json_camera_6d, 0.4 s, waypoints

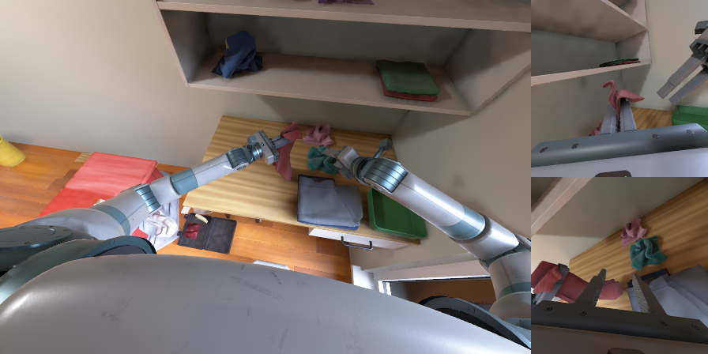R 260 -75 687, -13 -27 95, 72 63 28, 60. L 125 -172 701, 89 -41 19, 45 77 -44, 4. Base. Head 10 58. Camera 1643, 0 -53 -85
{"right": {"position": [0.260, -0.075, 0.687], "rotation": [0.679, -0.726, -0.112, 0.722, 0.633, 0.279], "gripper": 0.060}, "left": {"position": [0.125, -0.172, 0.701], "rotation": [-0.037, -0.478, -0.878, 0.453, 0.775, -0.441], "gripper": 0.004}, "base": [0.000, 0.000, 0.000], "head": [0.174, 1.013]}

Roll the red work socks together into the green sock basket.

{"right": {"position": [0.260, -0.075, 0.687], "rotation": [0.679, -0.726, -0.112, 0.722, 0.633, 0.279], "gripper": 0.060}, "left": {"position": [0.123, -0.169, 0.705], "rotation": [-0.181, -0.711, -0.680, 0.420, 0.569, -0.707], "gripper": 0.000}, "base": [0.000, 0.000, 0.000], "head": [0.174, 1.013]}
